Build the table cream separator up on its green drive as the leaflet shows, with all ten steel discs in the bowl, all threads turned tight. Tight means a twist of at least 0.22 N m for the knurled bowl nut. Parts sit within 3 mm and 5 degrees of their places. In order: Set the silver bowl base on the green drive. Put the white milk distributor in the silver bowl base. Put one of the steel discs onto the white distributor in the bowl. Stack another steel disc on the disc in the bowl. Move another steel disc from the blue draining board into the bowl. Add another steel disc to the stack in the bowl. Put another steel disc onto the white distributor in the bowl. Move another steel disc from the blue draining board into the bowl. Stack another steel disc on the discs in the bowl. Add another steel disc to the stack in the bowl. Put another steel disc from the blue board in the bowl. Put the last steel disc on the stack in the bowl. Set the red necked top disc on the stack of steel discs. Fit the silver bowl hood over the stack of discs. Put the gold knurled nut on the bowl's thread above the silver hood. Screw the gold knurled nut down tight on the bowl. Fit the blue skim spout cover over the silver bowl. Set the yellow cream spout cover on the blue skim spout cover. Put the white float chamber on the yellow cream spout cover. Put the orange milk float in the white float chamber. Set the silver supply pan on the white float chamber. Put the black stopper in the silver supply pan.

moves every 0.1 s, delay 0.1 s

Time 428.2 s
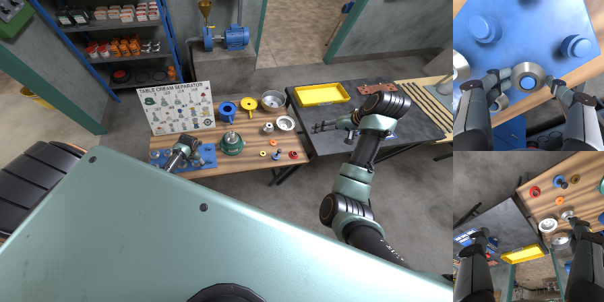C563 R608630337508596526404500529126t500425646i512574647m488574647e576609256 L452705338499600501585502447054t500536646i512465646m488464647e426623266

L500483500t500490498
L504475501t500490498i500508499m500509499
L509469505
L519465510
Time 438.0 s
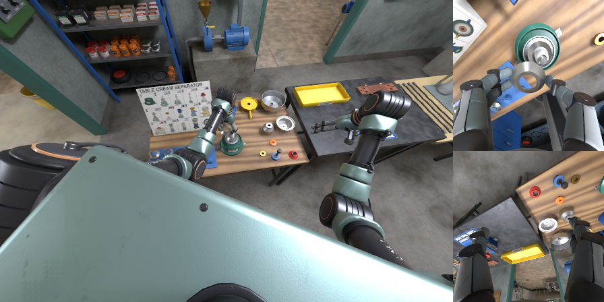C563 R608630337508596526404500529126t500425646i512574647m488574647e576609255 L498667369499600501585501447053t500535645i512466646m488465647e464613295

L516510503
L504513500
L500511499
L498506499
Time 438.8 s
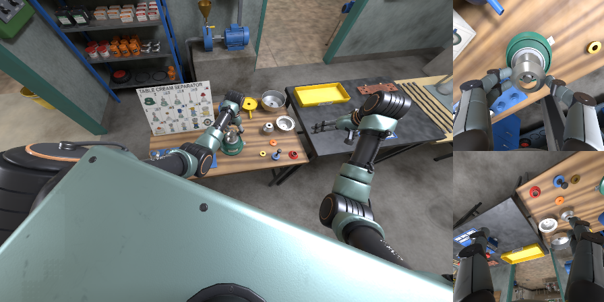C563 R608630337508596526404500529126t500425646i512574647m488574647e576609255 L505672370499600501585501447053t500535645i512466646m488465647e470609298

L499513501
L499519500
L499521499
L499520498
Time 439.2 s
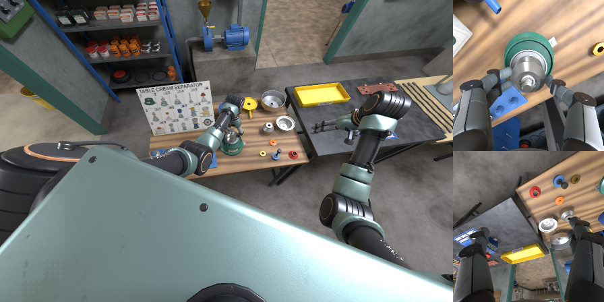C563 R608630337508596526404500529126t500425646i512574647m488574647e576609255 L505680371499600501585501447053t500535645i512466646m488465647e469608300

L499517499t500492499i500506499m500506499
L499511499t500497500i500502500m500502500
L499506499t500501500i500499500m500499500
Lt500502500i500498500m500498500
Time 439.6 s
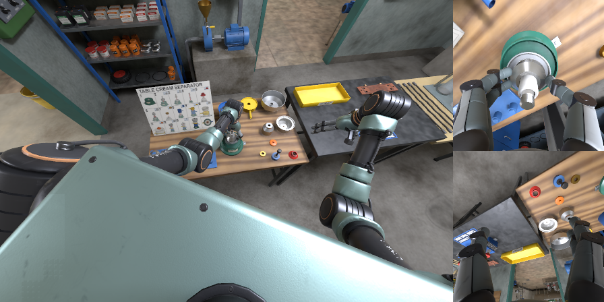C563 R608630337508596526404500529126t500425646i512574647m488574647e576609255 L505686371499600501585501447054t500536646i512465646m488464647e469606302

Lt500503500i500496500m500497500
Lt500503500m500496500
Li500497500m500497500
L500498499
L500492499t500501500
L499487497
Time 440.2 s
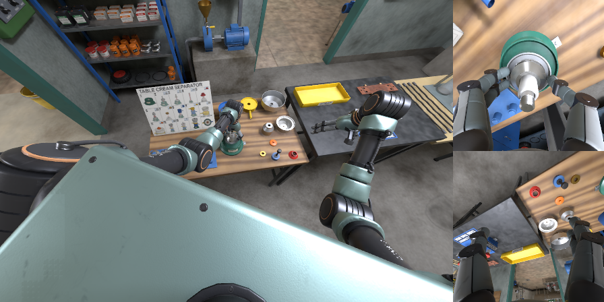C563 R608630337508596526404500529126t500425646i512574647m488574647e576609255 L505686371499600501585501447062t500540645i512461646m488461647e470606302

L493486491
L487487483
L477490472
L468493464
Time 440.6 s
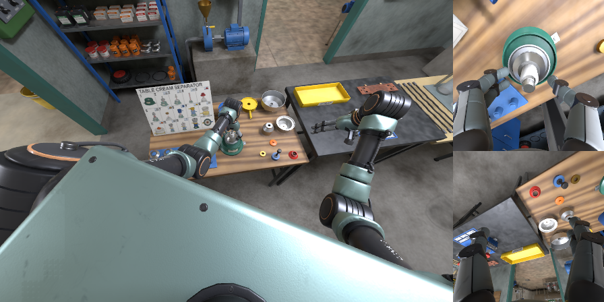C563 R608630337508596526404500529126t500425646i512574647m488574647e576609255 L502681367499600501585501447062t500540645i512461646m488460647e467611296

L461498464
L457502468
L453505472
L451507476
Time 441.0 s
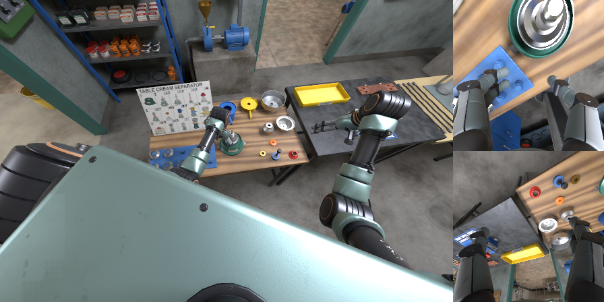C563 R608630337508596526404500529126t500425646i512574647m488574647e576609256 L487680354499600501585502447062t500540645i512461646m488460647e456621280

L451508480
L449509482
L450509484
L447510484
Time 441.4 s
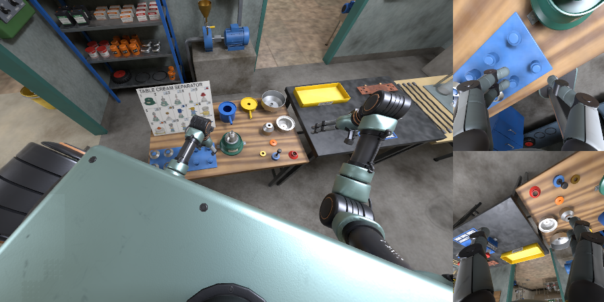C563 R608630337508596526404500529126t500425646i512574647m488574647e576609256 L466683345499600501585501447062t500540645i512461646m488460647e437623270

L448511485
L449512486
L452512486
L456513487
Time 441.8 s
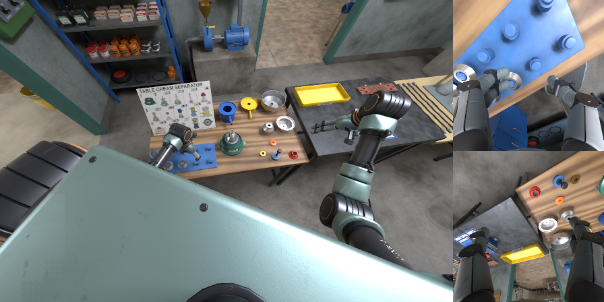C563 R608630337508596526404500529126t500425646i512574647m488574647e577609256 L442689338499600501585501447062t500540645i512461646m488460647e409617265

L469513490
L483513495
L494512498
L499510499
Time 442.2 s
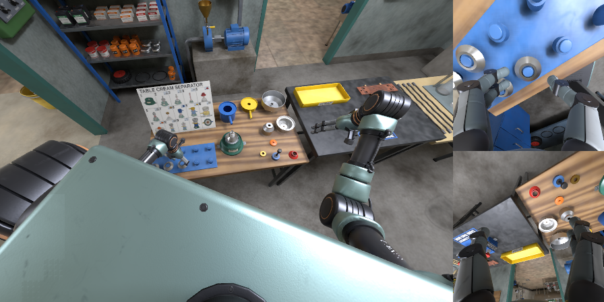C563 R608630337508596526404500529126t500425646i512574647m488574647e577609256 L431695336499600501585501447062t500540645i512461646m488460647e403614264

L501506499
hold
hold
hold
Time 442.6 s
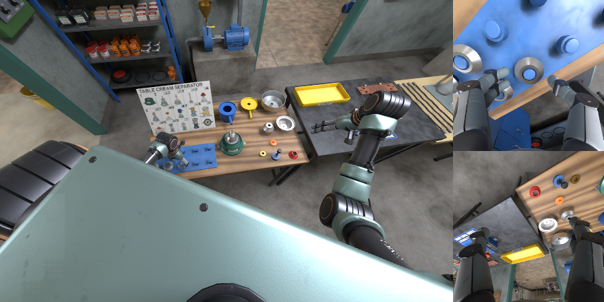C563 R608630337508596526404500529126t500425646i512574647m488574647e576609256 L430697335499600501585501447062t500540645i512461646m488460647e404615264

L501505498
L501511498500501501500
L501514498
L501514499500500500500t500496500i500504500m500504500
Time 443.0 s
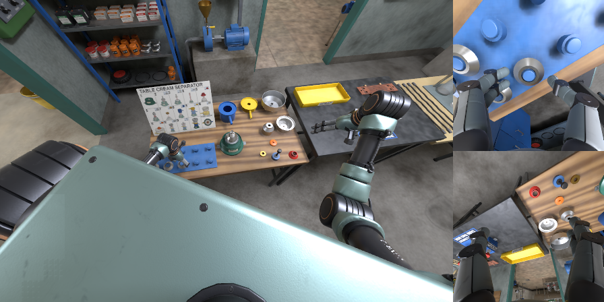C563 R608630337508596526404500529126t500425646i512574647m488574647e577609256 L431700335498600501585502447062t500540645i512461646m488460647e406616264

L501511499t500495500i500505500m500505500
L500505499t500495500i500505500m500505500
Lt500495500i500505500m500505500
Lt500498500i500501500m500501500
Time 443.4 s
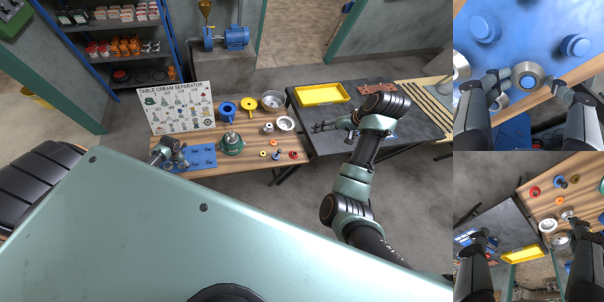C563 R608630337508596526404500529126t500425646i512574647m488574647e576609256 L431704335498600501585502447055t500537646i512465646m488464647e409617264

L500500499t500495499i500504499m500504499
L500499499t500491498i500506499m500507499
L500491499t500490498i500507499m500508499
L500483499t500489498i500508499m500508499
L504478502
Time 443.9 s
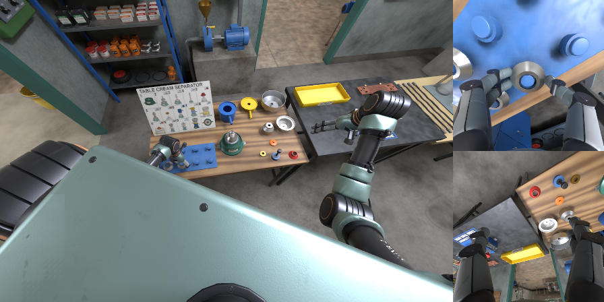C563 R608630337508596526404500529126t500425646i512574647m488574647e576609256 L431702335498600501585502447052t500535645i512466646m488465647e408617264

L510477505m500508499
L523473511
L535469517
L542469521t500505502i500498501m500498501
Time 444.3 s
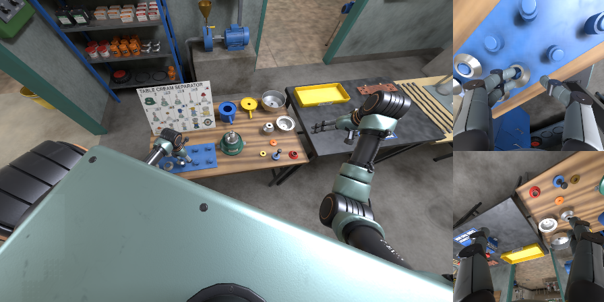C563 R608630337508596526404500529126t500425646i512574647m488574647e577609256 L438692339499600501585502447037t500526644i512472645m488472646e408617265

L542471520
L528480513
hold
Lt500501500
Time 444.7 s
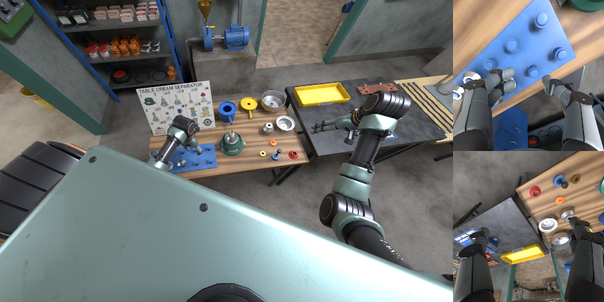C563 R608630337508596526404500529126t500425646i512574647m488574647e576609255 L451682345498600501585502447045t500532646i512470646m488469647e421621271

L499499499
hold
hold
hold
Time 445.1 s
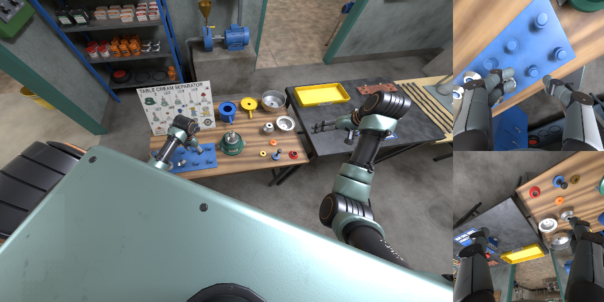C563 R608630337508596526404500529126t500425646i512574647m488574647e577609256 L452682346498600501585502447046t500532646i512470647m488469647e422621272

hold
L499499498i500499500
L497496498501503499500t500508500i500491500m500491500
L495493498502508498500
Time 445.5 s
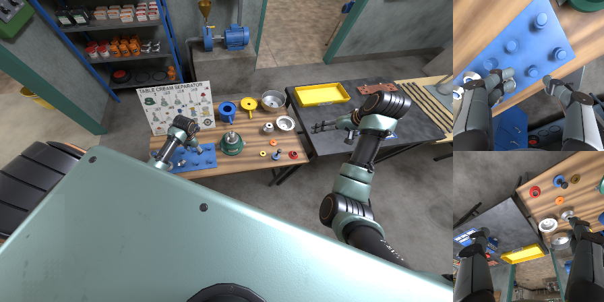C563 R608630337508596526404500529126t500425646i512574647m488574647e576609256 L451682345499600501584502446046t500532646i512469647m488469647e422621271

L491492498504517496500
L487494497505524494500
L484496497505527493500
L484497497505529492500
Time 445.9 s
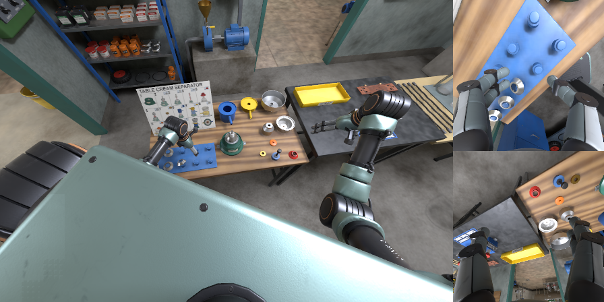C563 R608630337508596526404500529126t500425646i512574647m488574647e576609256 L447679345506600506567500426062t500540646i512461646m488461647e412618269

L484498497504530491500
L484499497503529491500
L484500498502529491500
L484500498501530490500
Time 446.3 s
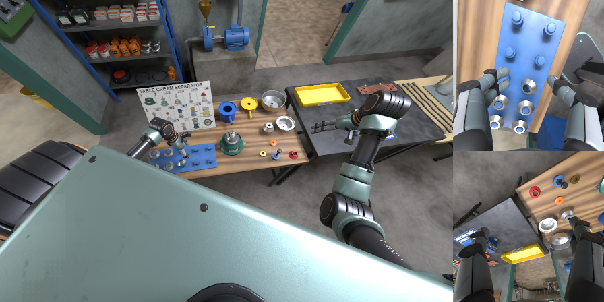C563 R608630337508596526404500529126t500425646i512574647m488574647e577609256 L440679344523597504524498403062t500540646i512461646m488461647e394607271

L484500498500529490500
L484500498499530490500
L486500498498530491500
L487500498497530491500
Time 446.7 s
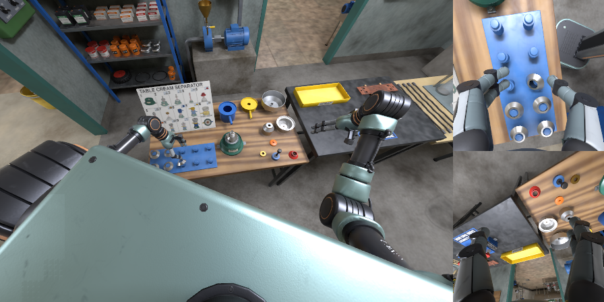C563 R608630337508596526404500529126t500425646i512574647m488574647e577609256 L435680344535593492486496401062t500540646i512461646m488461647e390603275

L486501498496530491500
L487502499496529492500
L487502499495530493500
L488501498495529494500
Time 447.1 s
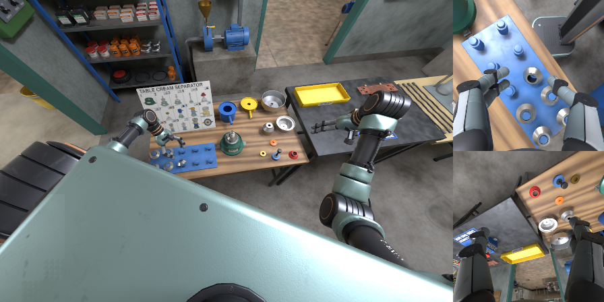C563 R608630337508596526404500529126t500425646i512574647m488574647e577609256 L429681343538588470445495417062t500540646i512461646m488460647e395604284

L492500498495522495500
L495499498497515497500
L497499498498508499500
hold
